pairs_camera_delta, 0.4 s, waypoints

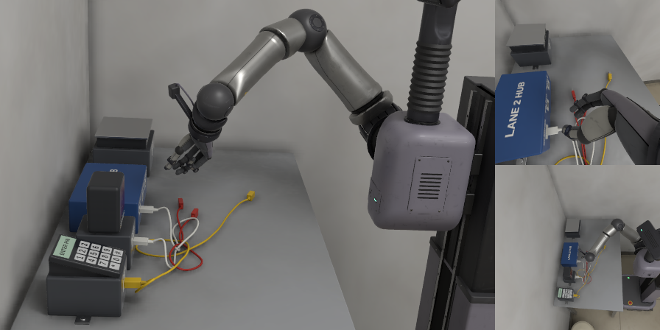R -151 3 1420, -71 66 23, 43 16 89, 23, tips 12 21 105, 20 57 105, 6 57 105, -8 33 56. Base. Camera 649, 6 -93 -35

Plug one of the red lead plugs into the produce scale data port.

position x=+4 y=+9 z=+59 rotation rx=+12.5 ry=+24.9 rz=-5.0 grip=-1 thumb thumb_x=+0 thumb_y=+0 thumb_z=+0 middle middle_x=+0 middle_y=-1 middle_z=+0 ring ring_x=+0 ring_y=+0 ring_z=-1 | base forward=+0 left=+0 turn_left=+0.0
